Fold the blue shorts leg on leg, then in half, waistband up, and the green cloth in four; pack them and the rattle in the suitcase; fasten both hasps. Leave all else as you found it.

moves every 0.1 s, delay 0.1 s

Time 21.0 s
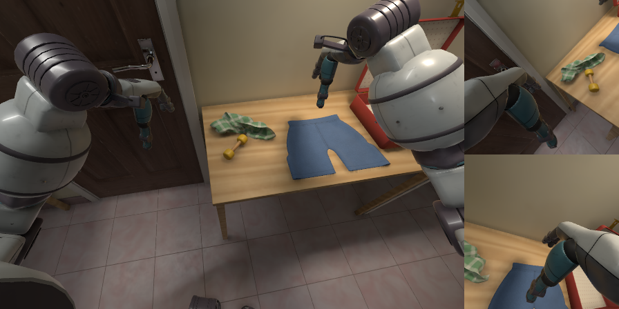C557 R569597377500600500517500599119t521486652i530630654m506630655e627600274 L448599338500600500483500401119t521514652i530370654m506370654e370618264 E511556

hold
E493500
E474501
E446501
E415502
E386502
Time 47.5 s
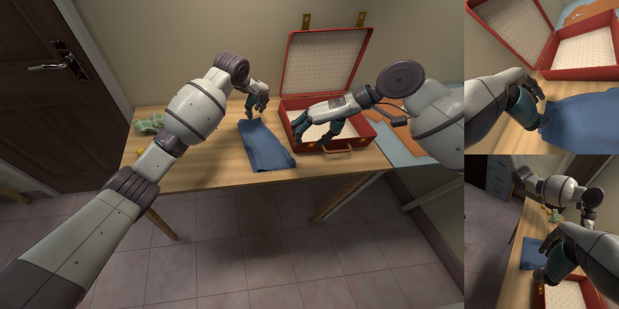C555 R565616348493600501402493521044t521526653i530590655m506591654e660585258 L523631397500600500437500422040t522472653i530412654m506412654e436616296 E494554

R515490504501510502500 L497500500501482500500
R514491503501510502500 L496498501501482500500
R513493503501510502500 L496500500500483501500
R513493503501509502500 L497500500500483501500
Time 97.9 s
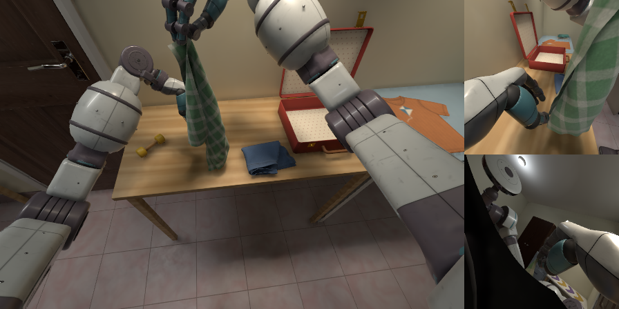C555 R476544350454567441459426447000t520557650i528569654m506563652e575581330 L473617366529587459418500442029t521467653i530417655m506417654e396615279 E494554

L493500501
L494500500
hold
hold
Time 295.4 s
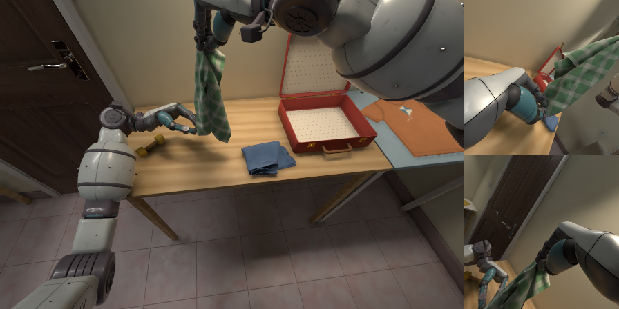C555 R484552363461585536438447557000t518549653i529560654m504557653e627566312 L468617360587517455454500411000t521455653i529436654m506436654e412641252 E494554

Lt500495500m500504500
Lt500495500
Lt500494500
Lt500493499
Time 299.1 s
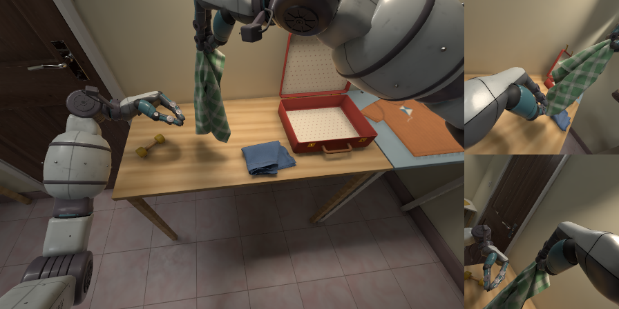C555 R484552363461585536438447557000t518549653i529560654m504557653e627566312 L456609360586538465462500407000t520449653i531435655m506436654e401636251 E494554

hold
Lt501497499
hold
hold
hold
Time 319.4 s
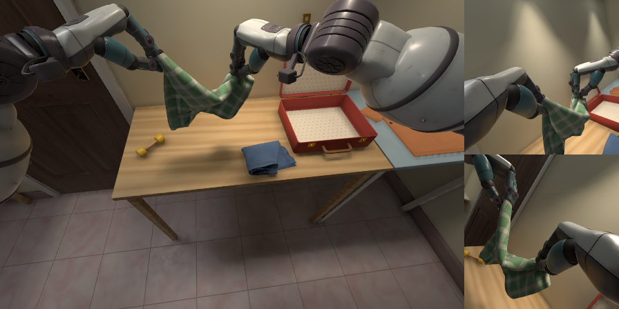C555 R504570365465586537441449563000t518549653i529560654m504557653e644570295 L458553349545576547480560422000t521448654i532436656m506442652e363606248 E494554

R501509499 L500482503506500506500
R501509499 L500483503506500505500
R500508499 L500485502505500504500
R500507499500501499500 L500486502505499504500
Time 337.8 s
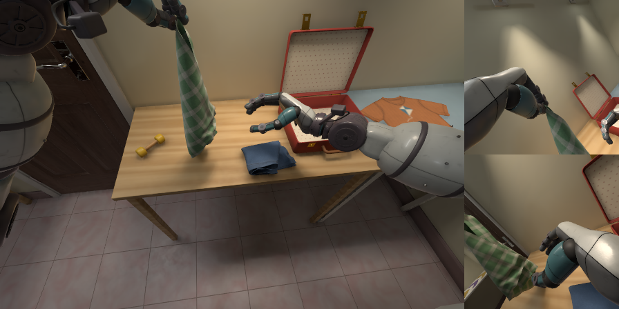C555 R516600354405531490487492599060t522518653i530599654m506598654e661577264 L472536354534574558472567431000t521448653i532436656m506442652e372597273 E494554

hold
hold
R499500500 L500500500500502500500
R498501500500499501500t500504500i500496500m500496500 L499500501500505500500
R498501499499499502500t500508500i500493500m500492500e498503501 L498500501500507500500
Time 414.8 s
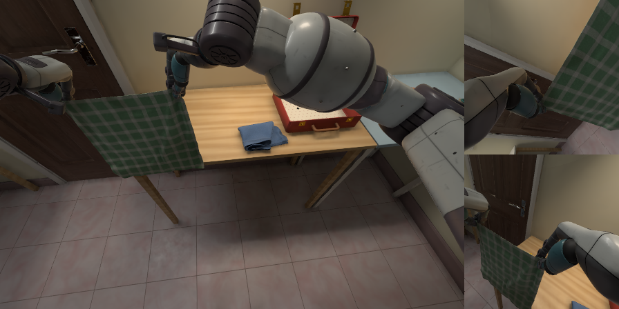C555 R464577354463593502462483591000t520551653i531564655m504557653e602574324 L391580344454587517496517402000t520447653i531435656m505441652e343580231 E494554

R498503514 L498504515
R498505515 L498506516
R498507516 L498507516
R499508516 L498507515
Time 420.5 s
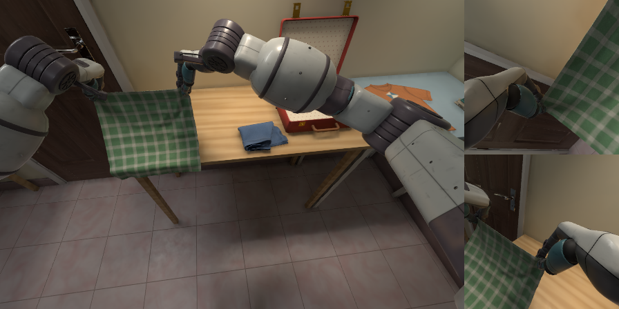C555 R459597384463593502462483591000t520551653i531564655m504557653e596581324 L386598377454587517496517402000t520446653i531435656m505441652e354593248 E494554

hold
L500499501
hold
hold
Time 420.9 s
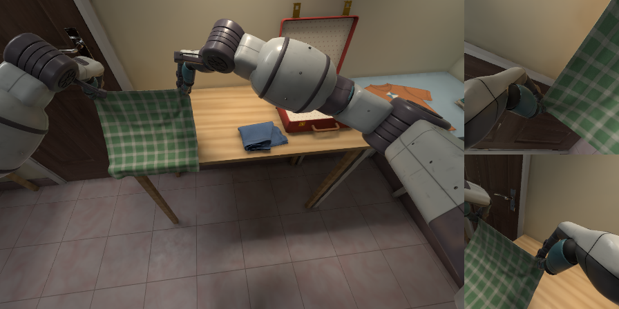C555 R459597384463593502462483591000t520551653i531564655m504557653e596581324 L386597377454587517496517402000t520446653i531435656m505441652e355593249 E494554

hold
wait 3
R502500501 L502500499
R504500501 L504501499
R506500501 L506502499
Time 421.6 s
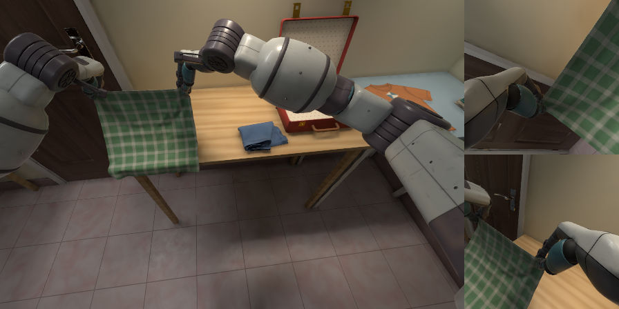C555 R460597385463593502462483591000t520551653i531564655m504557653e597581324 L387597377454587517496517402000t520446653i531435656m505441652e355593249 E494554

R506500500e506497499 L506502498
R505500500e506497499 L506502498
R504501500e504499499 L505502499
R503503500 L502504499
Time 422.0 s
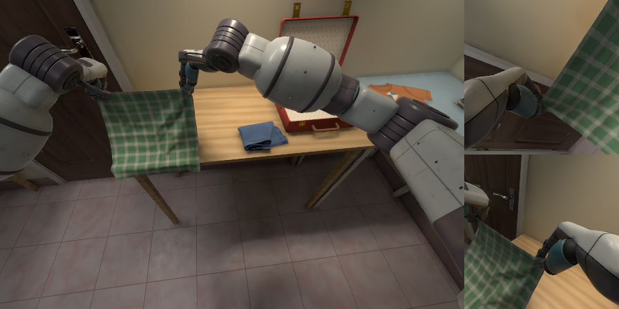C555 R462597385463593502462482591000t520551653i531564655m504557653e599580323 L389598376454587517496517402000t520446653i531435656m505441652e355594249 E494554

R501506500 L501506499
R500508500 L500508499
R500509499 L500509498
R500509498 L500511497
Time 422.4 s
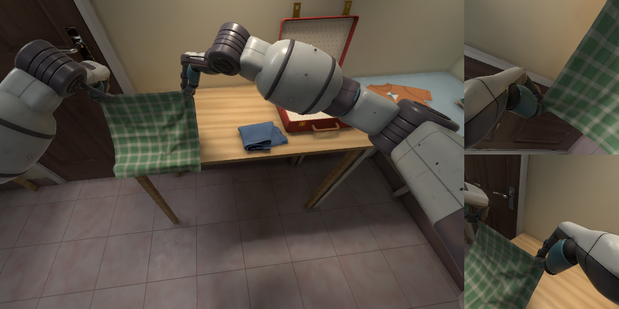C555 R463600385463593502462483591000t520551653i531564655m504557653e600582322 L390601376454587517496517402000t520446653i531435656m505441652e356595248 E494554

R500510498 L500511496e498500494
R500511497 L500512496
R501511496 L500512495
R501512494 L501513493
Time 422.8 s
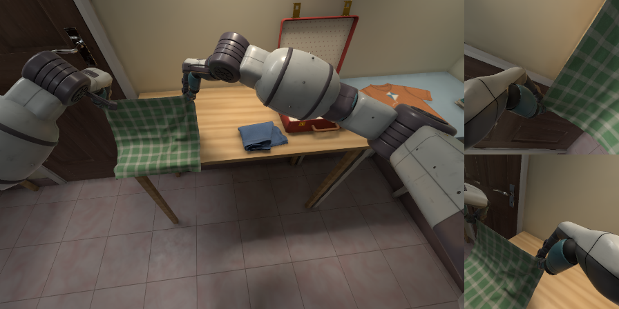C555 R463605384463593502462483591000t520551653i531564655m504557653e600585321 L390606374454587517496517402000t520446653i531435656m505442652e355596245 E494554

R501511493 L501512492
R500510491 L501511491
R500508490 L501509490
R500507490 L500507490
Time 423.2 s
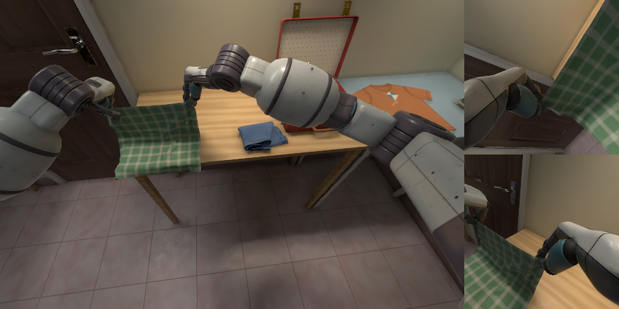C555 R463609380463593502462483591000t520551653i531564655m504557653e601588319 L390611371454587517496517402000t520446653i531435656m505442652e354597241 E494554

R501505490e504502497 L500506490
R501504491e504501498 L501504490
R501503491e503501498 L501503491
R501503492 L501503492
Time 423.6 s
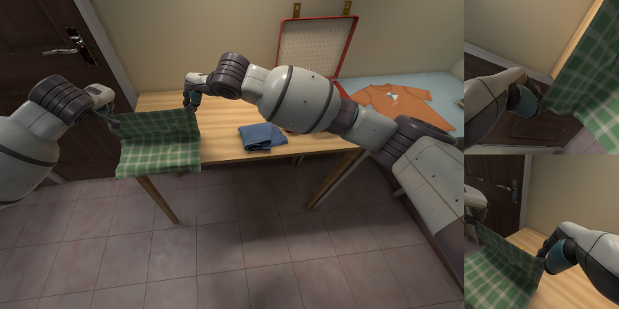C555 R463611376463593502462482591000t520551653i531564655m504557653e603588318 L390613366454587517496518402000t520446653i531435656m505442652e352597237 E494554

R500502494 L501501493
R500501496 L500501496
hold
hold
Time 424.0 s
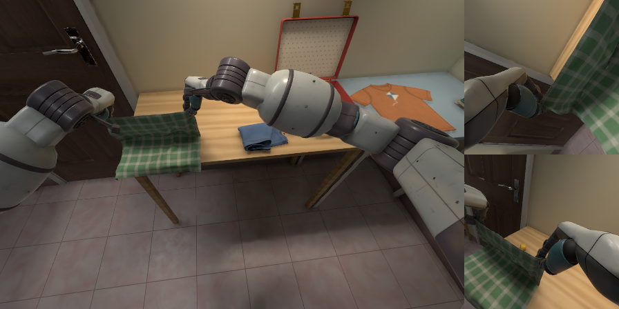C555 R463612374463593502462483591000t520551653i531564655m504557653e604589317 L391614364454587517496518402000t520446653i531435656m505442652e352597235 E494554

L500500500
hold
R500500500
hold
hold
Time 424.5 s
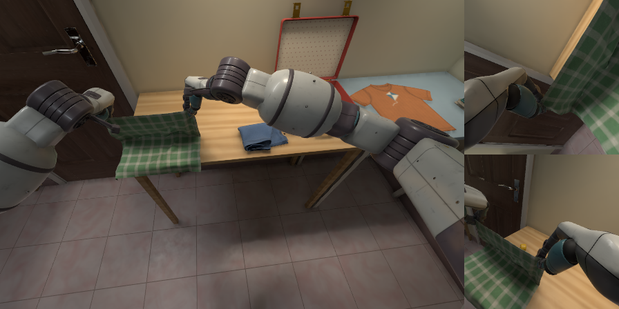C555 R463612374463593502462483591000t520551653i531564655m504557653e604589317 L391614364454587517496517402000t520446653i531435656m505442652e352597235 E494554

R500501496501501500500 L500501496
R501501491 L501501492501500500500
R501502488502501501500 L501501488502500499500
R501502487502501501500 L501501487502501499500
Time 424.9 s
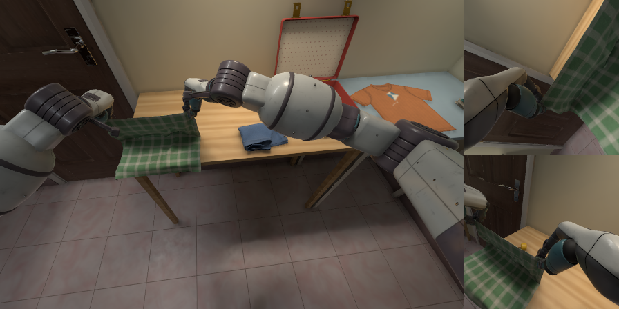C555 R464612371462592504463481591000t520551653i531564655m504557653e605591316 L391614361454587519496519402000t520446653i531435656m505442652e351596232 E494554

R501504484502501500500 L500503486502500499500
R501505484503501500500 L500504485503500499500
R500506483503501501500e505507493 L501506484503500498500
R501507482503501501500 L501506483503501498500
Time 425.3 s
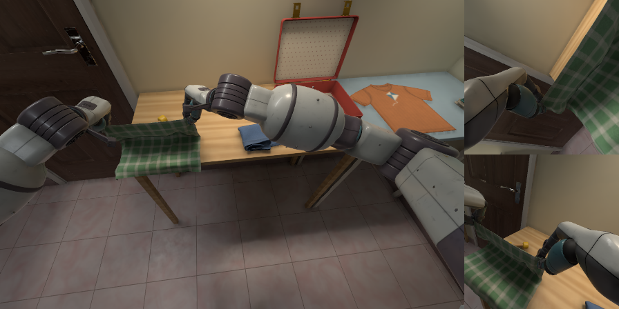C555 R464614364461592508465477591000t520551653i531564655m504557653e606594312 L391616355456587522496523403000t520446653i531435656m506442652e348594224 E494554

R501507482504502500500 L501507483504501499500
R501509481504502500500 L501508482504500499500e491490478
R501511481504502501500 L501511482504500498500
R501513482505501501500 L501513483504500498500
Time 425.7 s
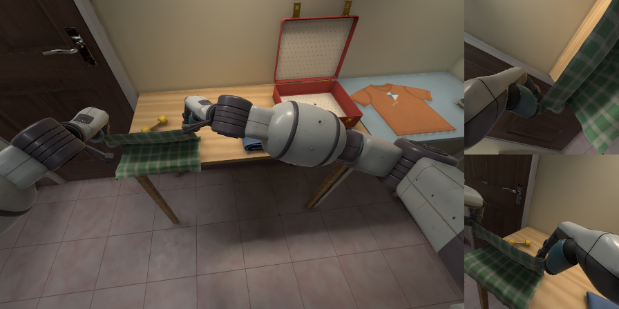C555 R465618356461591515467471590000t520551653i531564655m504557653e608600308 L392619348458586528496529404000t521446653i531435656m506442652e344590214 E494554

R501516482505501501500 L501515483504501498500
R501517482505502501500e503515486 L500516484505501498500
R500517483505502501500 L500517485505500498500
R500518486505502500500 L500517486504500499500
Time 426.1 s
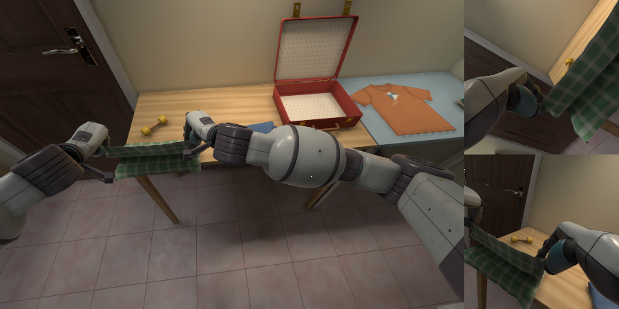C555 R465625349460589523470464588000t520551653i531564655m504557653e610607302 L392626341461585535496536407000t520447653i531435656m505442652e343587204 E494554

R500519487505501500500 L501517487504501499500
R500518488505501500500 L500517489505501498500
R500518489505502500500 L500517490505500498500
R500518490505502500500e499514486 L500517491504500498500
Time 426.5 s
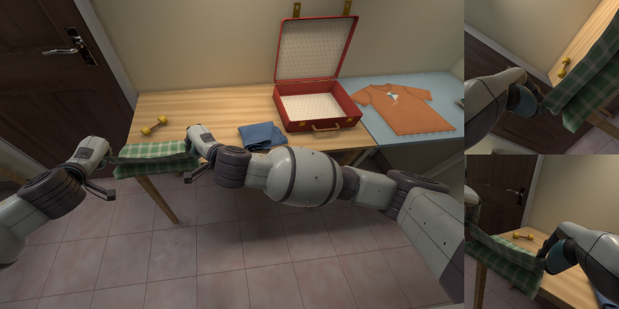C555 R466632344460587530472457586000t520551653i531564655m504557653e610614295 L392633336463583541496542410000t520447653i531435656m505442652e343587196 E494554

R500517491504501500500e500511488 L500516492504501499500
R500516493504501500500e500510488 L500515493504501499500
R500515493504501500500e500510489 L501514494503500499500
R501513494503501500500 L501512495503500499500
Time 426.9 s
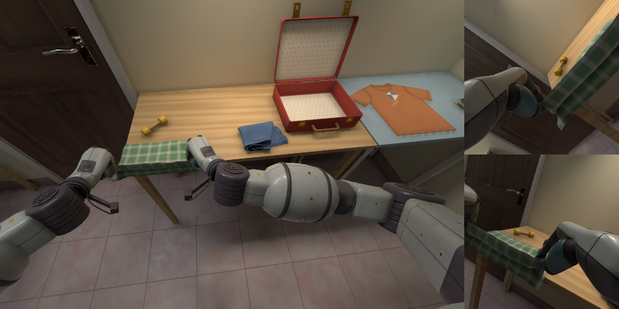C555 R466639341461585536473452584000t520551653i531564655m504557652e610619290 L393639333464582545496547412000t520447653i531435656m505442652e345590190 E494554

R501511496502501500500 L500511496
R500508497502501500500 L500508497502500500500
R500506498 L500505498
hold
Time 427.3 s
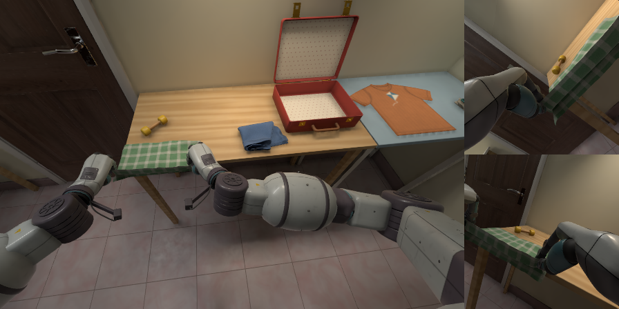C555 R466643340461584538474450583000t520551653i531564655m504557652e610621287 L393643332465581548496550413000t520447653i531435656m505442652e347592187 E494554

R500500500
hold
hold
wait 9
R500497503 L500497503
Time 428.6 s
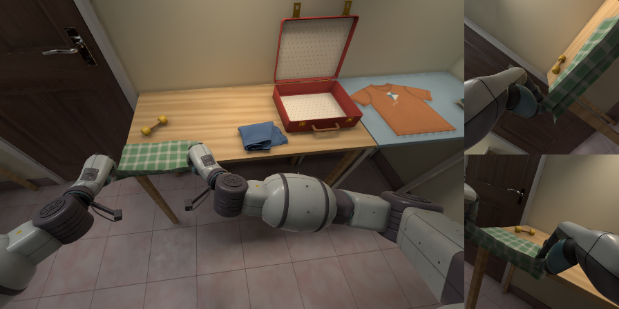C555 R466643340461584538474450583000t520551653i531564655m504557652e610621287 L393643332465581548496550413000t520447653i531435656m505442652e347592187 E494554

R500494506499500500500 L499494505
R499492507 L499493507499500501500
R499492507499499500500 L499492507498500501500
R499491507498499500500 L499491507
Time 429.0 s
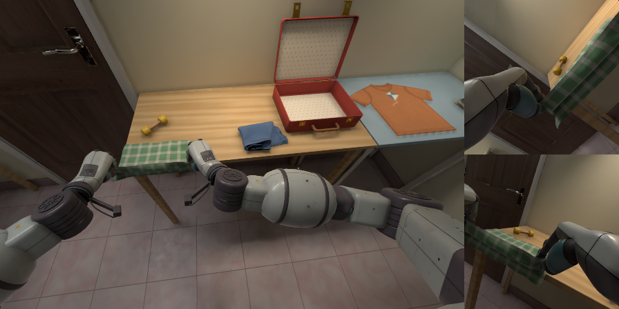C555 R466640342461584537473451583000t520551653i531564655m504557652e609620289 L392640334464581546496548413000t520447653i531435656m505442652e346592190 E494554

R499490508498500500500 L499490508499500500500
R499490509498500500500e498491512 L499491509498499500500
R499490510498500500500e499489512 L499490510
R499488511498500499500 L499489510498500501500
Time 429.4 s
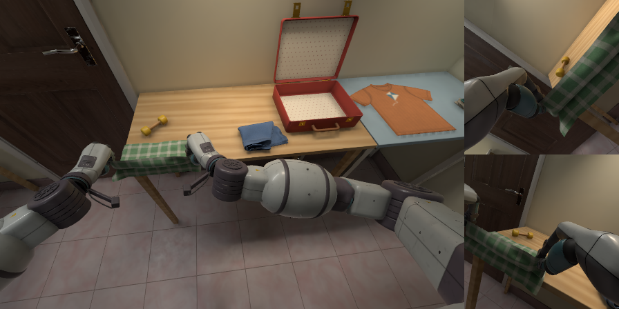C555 R465636346461585534473454584000t520551653i531564655m504557652e609616294 L392636338464582544497546411000t520447653i531435656m505442652e345591195 E494554

R499487511498500499500 L499488511498500501500
R499487511498499500500 L499487511498500501500e497496514
R499487512497499500500 L498487511498500501500
R499486513496499500500 L498486512497500501500
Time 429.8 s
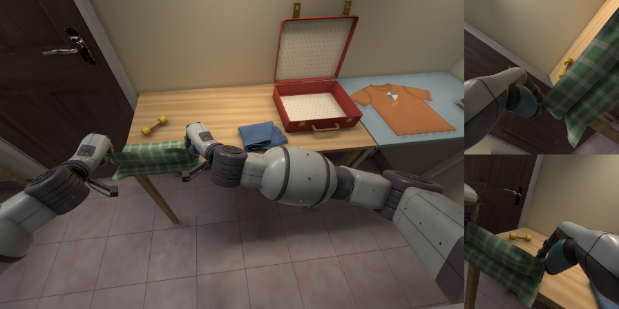C555 R465631351461587531472457586000t520551653i531564655m504557652e608612298 L391631343462583542496543410000t520447653i531435656m505442652e344590200 E494554

R498485513496499500500 L499486513497499500500
R498485514496499500500 L499485514496499501500
R499485515496499500500e498484515 L498485514496500501500
R499484515496498500500 L498484514496500501500
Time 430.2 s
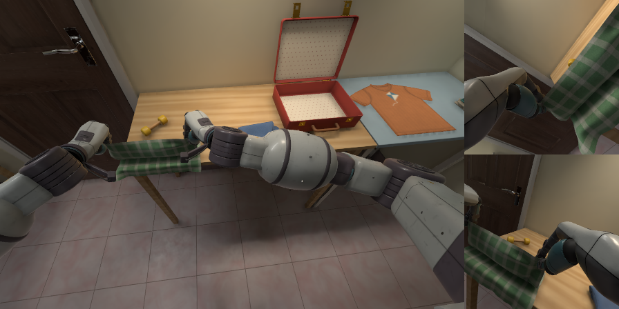C555 R464624357461589525471462588000t520551653i531564655m504557652e606606304 L391624348461584537496538408000t520447653i531435656m505442652e344590208 E494554

R499483515496498499500 L498484514496499501500
R498484516496499499500 L499484515496499501500
R498484517496499500500 L499484516496500501500
R498483516497499500500 L498484517497500501500
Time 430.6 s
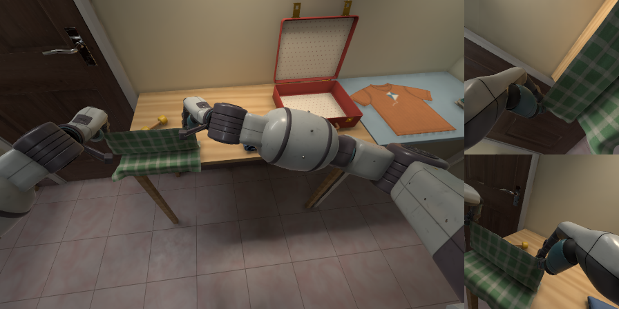C555 R463617363461590519468468589000t520551653i531564655m504557653e605600310 L390618354460586531496532405000t520447653i531435656m505442652e345592217 E494554

R499481517e497484512 L498483517e503500520
R499481517e497484511 L498483517e503499518
R498482517 L497484517e505501518
R498488518 L498489518e506504517
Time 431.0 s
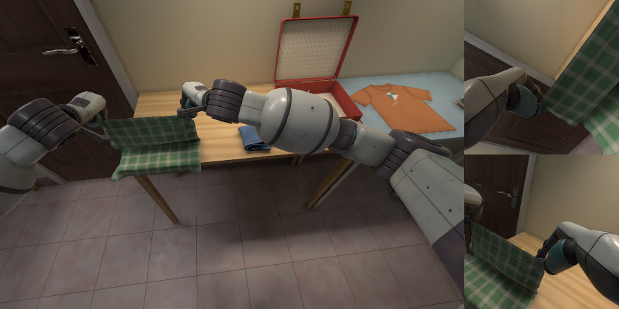C555 R462609371462591518468469589000t520551653i531564655m504557653e603594315 L389611362459586530496531405000t520447653i531435656m505442652e347592225 E494554

R498496519 L497495519e507505517
R498504519 L498503519e507507514
R498511514 L498511515500500501500e507508509
R500515501 L500515501e502505498
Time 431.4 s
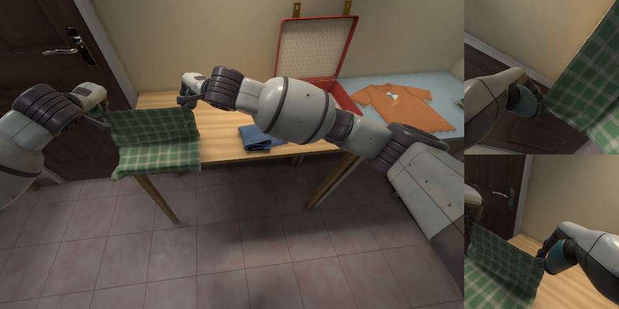C555 R461611378462591518468469590000t520551653i531564655m504557653e601593316 L388612370459586529496530405000t520447653i531435656m505442652e350595231 E494554

R502516488 L502515488501500500500
R503516481502500501500 L502515481502500499500
R502514481503501501500 L502513481504501499500
R502516482504501500500 L502515483504501499500
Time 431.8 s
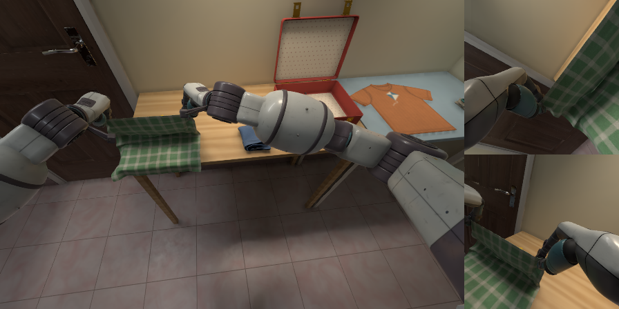C555 R462617372461590520469467589000t520551653i531564655m504557653e603598312 L388618363460586532496533406000t520447653i531435656m505441652e348595223 E494554

R501517483504501500500e504513488 L502517484503500499500
R501517484504501500500 L502516485503500499500
R502515484504501500500 L501515484504501499500
R502515483504501500500 L501515484504501498500
